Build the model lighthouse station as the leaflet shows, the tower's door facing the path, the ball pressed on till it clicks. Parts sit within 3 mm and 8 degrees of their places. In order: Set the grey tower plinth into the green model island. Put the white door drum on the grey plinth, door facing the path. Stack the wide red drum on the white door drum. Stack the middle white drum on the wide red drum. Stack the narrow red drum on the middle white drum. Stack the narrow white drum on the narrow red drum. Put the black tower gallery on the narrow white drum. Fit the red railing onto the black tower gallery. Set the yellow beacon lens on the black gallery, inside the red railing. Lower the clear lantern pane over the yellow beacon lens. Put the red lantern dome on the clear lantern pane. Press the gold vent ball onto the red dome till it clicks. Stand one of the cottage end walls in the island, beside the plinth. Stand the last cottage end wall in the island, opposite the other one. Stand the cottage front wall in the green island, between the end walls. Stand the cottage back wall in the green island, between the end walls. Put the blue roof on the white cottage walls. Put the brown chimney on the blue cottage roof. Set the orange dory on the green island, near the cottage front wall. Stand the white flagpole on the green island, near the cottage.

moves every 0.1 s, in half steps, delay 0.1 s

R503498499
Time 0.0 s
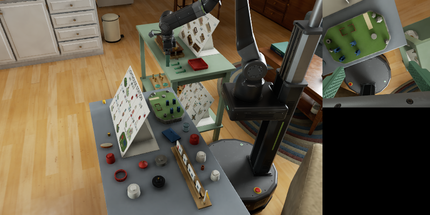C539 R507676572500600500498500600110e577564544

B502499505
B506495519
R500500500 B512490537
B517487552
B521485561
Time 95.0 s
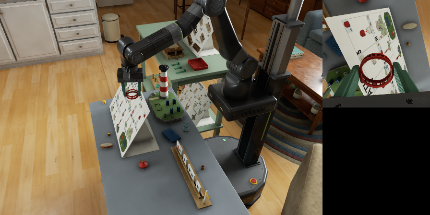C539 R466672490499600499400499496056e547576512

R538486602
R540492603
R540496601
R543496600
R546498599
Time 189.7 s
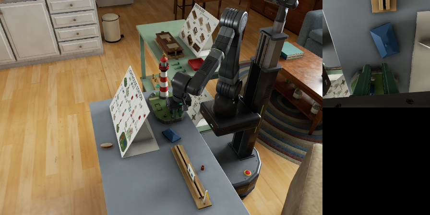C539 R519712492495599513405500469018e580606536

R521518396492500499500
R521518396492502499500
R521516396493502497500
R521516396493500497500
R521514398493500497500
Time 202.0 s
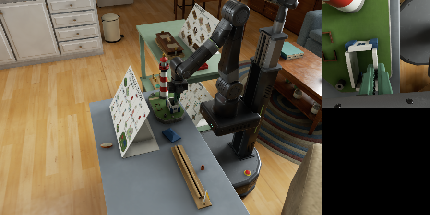C539 R520727544500600500595501531005e586603554

R500512500
R502510501
R502508501
hold
hold
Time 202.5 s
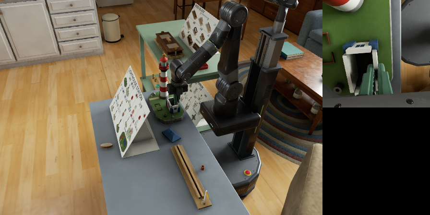C539 R520729544500600500595500531005e583603553

R502502501500500500513
hold
hold
hold
R500500500
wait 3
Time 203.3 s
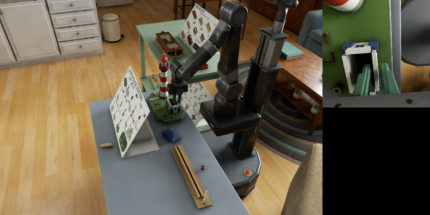C539 R520729544500600500595500531018e583603553

R500478500
R501454498
R499430493
R496420483500496500500
R493434471500494500500
R490462457501492498500
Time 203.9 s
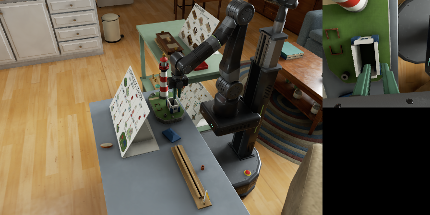C539 R520716542499600500595501532018e593603557

R484496433501488498500
R483520415500486500540
R484530402500484500540
R486534397498482499540
R487536395498482499540
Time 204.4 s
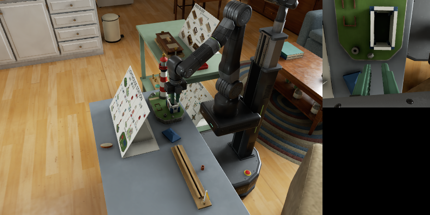C539 R516715523500600501591500542018e586603552

R485536394497484501540
R484536398497484501535
R484534407500484500500
R488534434500490500500
R494534463
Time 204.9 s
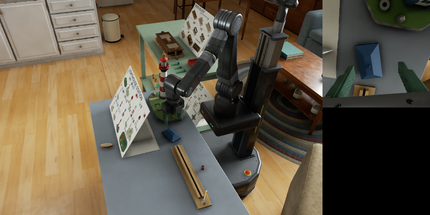C539 R512724496500600501583499556074e573608535

R497520486
hold
R501500503
R501500503
hold
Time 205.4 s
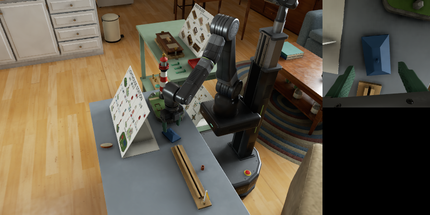C539 R511729491500600501582500557074e570610530

hold
R501498503
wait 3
R500516504498498499500
R501536507
R502552505
R501556503
